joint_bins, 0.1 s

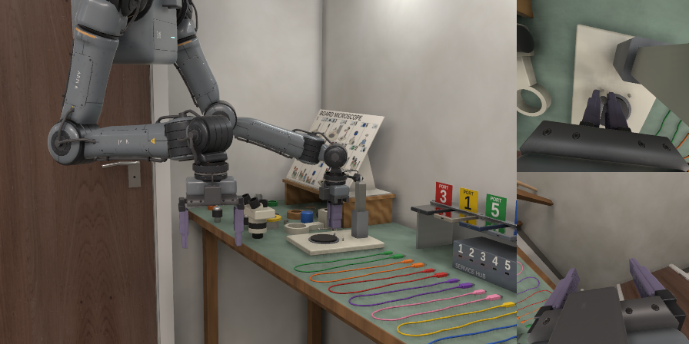R joints -21 -4 20 122 21 -101 35, 269 -380 194, 0 0 -100, -96 -27 0, 94. L joints 17 6 9 59 -12 -76 -151, 509 336 59, 0 0 -100, 45 -89 0, 15. Torso joints 650. Base. Camera 505 -1591 528, -12 98 -16, 99 12 0

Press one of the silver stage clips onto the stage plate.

128 128 128 128 128 128 128 255 128 128 128 128 128 128 128 0 128 128 128 128
